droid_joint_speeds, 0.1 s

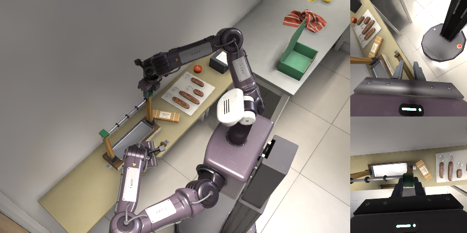R joints 144 20 -126 95 -68 39 -11, 521 -104 1094, 17 0 -99, -15 -99 -3, 28. L joints 122 61 -121 131 -46 27 -156, 353 86 953, -11 -56 -82, -62 68 -38, 26. Torso joints 664. Base. Camera -26 623 2230, 27 -49 -83, -86 -51 2

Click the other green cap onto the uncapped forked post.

[-0.20, 0.40, 0.06, -0.09, 0.17, 0.26, -0.12, 1.00, 0.00, 0.01, 0.00, 0.00, 0.00, 0.00, 0.00, 0.76, 0.000, 0.000, 0.000, 0.00]
